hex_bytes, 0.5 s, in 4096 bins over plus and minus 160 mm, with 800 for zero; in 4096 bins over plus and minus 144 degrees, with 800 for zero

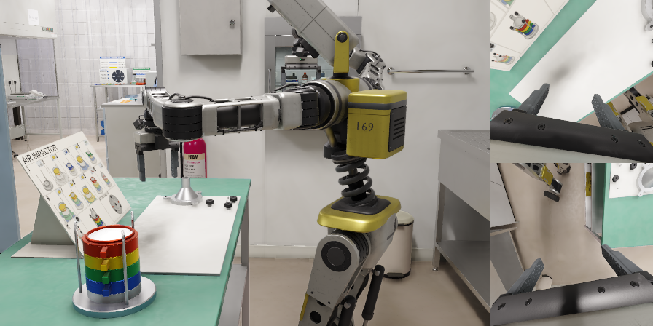R 200 124 1818, 0 100 0, -100 0 -7, 110. L -238 318 1330, 0 100 -1, 86 0 52, 81. Base. Camera 496, 0 21 98, 100 1 0

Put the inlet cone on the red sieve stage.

800800800800800800000CB9B928BE8017FC80C5F8800800800
